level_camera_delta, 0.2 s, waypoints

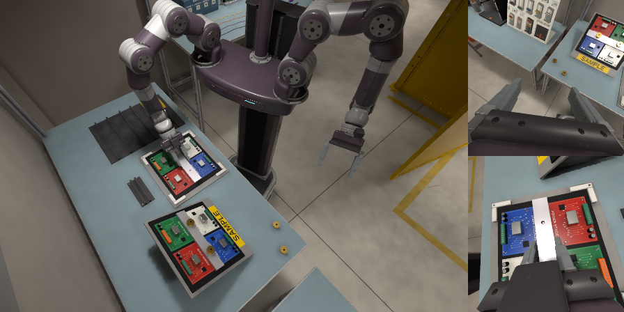R -215 943 618, 39 78 -48, -78 0 -63, 35. L 357 734 454, -31 68 -66, -89 4 46, 94. Base. Camera 1835, 1 83 56, 100 -1 0

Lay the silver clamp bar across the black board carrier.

R500504500500500500491 L500500500500500500500 B500500500
